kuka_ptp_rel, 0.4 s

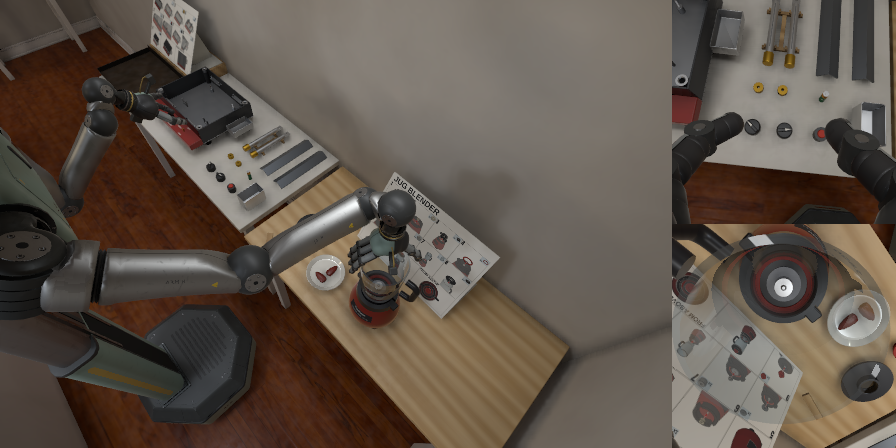R joints 54 26 -10 48 62 -116 145, 639 -513 327, 0 -2 -100, -77 64 -1, 126, tips 0 -89 136, 23 87 139, 0 87 138, -23 87 138. L joints -2 7 1 139 38 -96 58, 509 308 375, 67 4 -74, 4 -100 -1, 53, tips 0 37 145, 23 -100 131, 0 -34 146, -23 -98 133. Torso joints 926. Base. Camera 273 -715 1131, 37 39 -84, 73 -69 0

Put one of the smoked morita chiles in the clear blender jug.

R: PTP_REL {A1 -4.29, A2 -1.72, A3 13.10, A4 11.31, A5 -31.18, A6 0.27, A7 25.37}
L: PTP_REL {A1 0.15, A2 -0.06, A3 0.01, A4 -0.24, A5 0.01, A6 0.03, A7 -0.07}
L: GRIP(54.0)
